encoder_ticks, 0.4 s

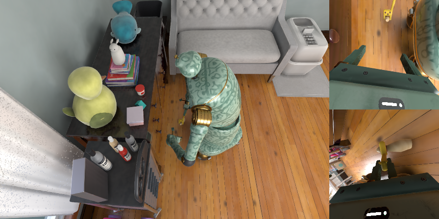R joints 45 32 -115 52 56 32 52, 285 -210 165, 23 57 -79, -22 -76 -62, 17. L joints 43 38 -73 90 74 -44 -55, 368 102 286, -11 -55 -83, -98 21 -1, 100. Torso joints 13. Camera 318 780 1833, 9 -53 -84, -100 -7 -6
2556,2411,741,2639,2686,2407,2641,17,2535,2482,1221,3068,2891,1551,1423,100,13

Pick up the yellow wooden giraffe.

2541,2343,650,2467,2534,2648,2757,0,2535,2482,1221,3068,2891,1552,1422,100,13
